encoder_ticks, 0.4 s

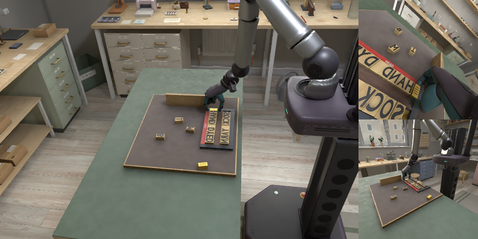R joints 28 50 -5 122 -43 -33 14, 441 -151 50, 0 1 -100, 100 1 0, 25, tips 14 19 124, 15 74 126, 7 44 66, -10 41 58, -22 41 52. Torso joints 779. Base. Camera 336 1000 901, 18 -77 -62, -98 -18 -7
2361,2615,1991,3439,1558,1673,2212,25,14,19,124,15,74,126,7,44,66,-10,41,58,-22,41,52,779,0,0,2048

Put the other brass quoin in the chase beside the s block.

2353,2559,2003,3468,1551,1704,2231,27,14,18,124,15,76,126,7,44,71,-10,41,59,-22,40,56,779,0,0,2048
